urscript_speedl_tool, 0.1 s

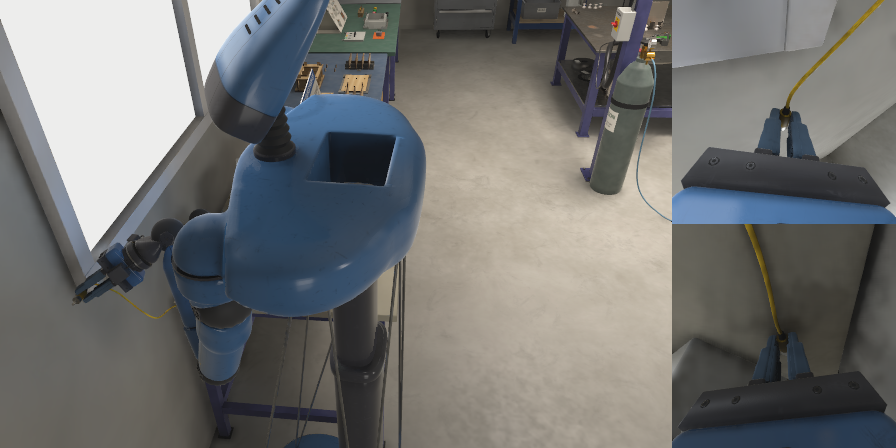R -475 1239 1582, 9 92 39, -97 0 23, 15. L -586 803 895, -84 42 -33, 49 86 -16, 15. Base. Camera 1269, -2 58 81, 100 4 0

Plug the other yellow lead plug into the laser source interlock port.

speedl(in_tool([0.027, -0.011, -0.153, -0.07, -0.03, -0.12]), a=5) # right
rq_move(254) # right
speedl(in_tool([0.034, 0.108, 0.061, -0.10, 0.34, 0.35]), a=5) # left
rq_move(255) # left
set_base([0.000, 0.000, 0.00])
